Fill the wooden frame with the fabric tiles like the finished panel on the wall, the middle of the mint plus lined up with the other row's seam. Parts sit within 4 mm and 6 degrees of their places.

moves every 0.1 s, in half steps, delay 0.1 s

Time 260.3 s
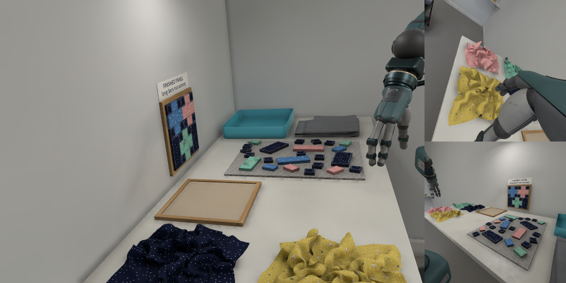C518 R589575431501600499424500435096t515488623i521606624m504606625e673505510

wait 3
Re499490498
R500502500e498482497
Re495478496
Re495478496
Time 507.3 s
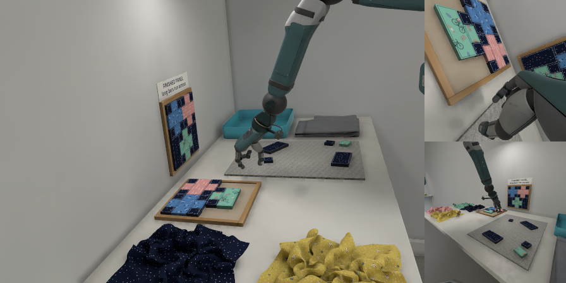C518 R524616541513594532401511507027t515517624i515576626m506543574e581484506

R558508593521506508500
R553508587518506508500
R546508574517508507500
R537508560512506505500
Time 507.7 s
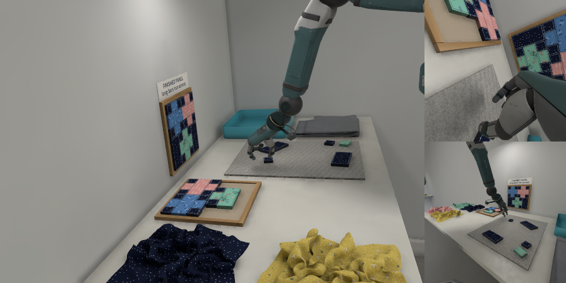C518 R534618559509590544401503513027t515517624i515576626m506543574e587487515

R527508543508504503500
R517504528507504502500
R509500513
R504500505
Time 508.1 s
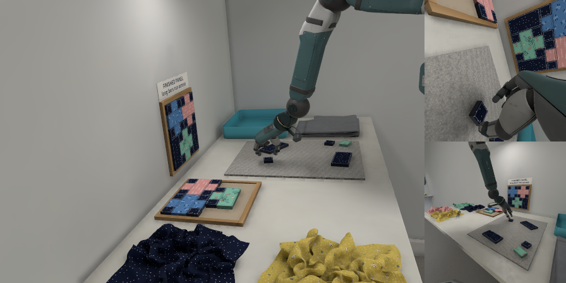C518 R539619567508587549401500516027t515517624i515576626m506543574e589489518

R501500502500500500500
hold
hold
R500506500
R500514500
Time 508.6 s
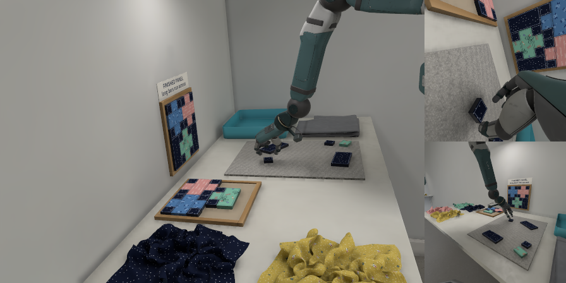C518 R540619568508587549401500516027t515517624i515576626m506543574e589490519

R500524500
R501526502
R500522500
R500514500
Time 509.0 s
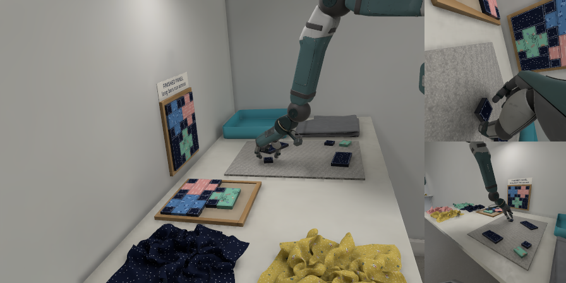C518 R540624568508587549401500516027t515517624i515576626m506543574e588494519

hold
hold
Rt500505500i500494500
hold
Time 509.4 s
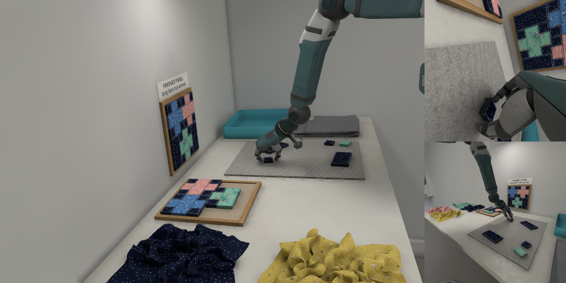C518 R540625568508587549401500516026t515518624i515575626m506543574e588495519

Rt500505500i500494499
Rt500504500i500493499
Rt500504500i500494500
Rt500501500i500499500
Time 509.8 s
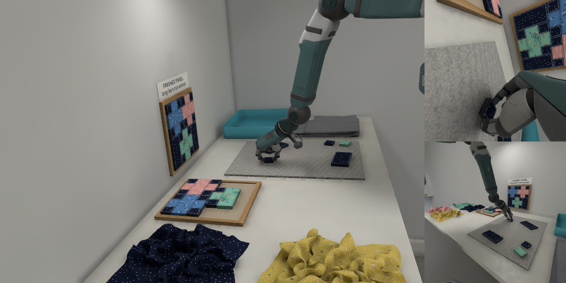C518 R540625568508587549401500516019t515522624i515569626m506543574e588495519

R500498500m500500499
R500490500
R500480497m500500498
R496466490497500500500t500502500i500497500
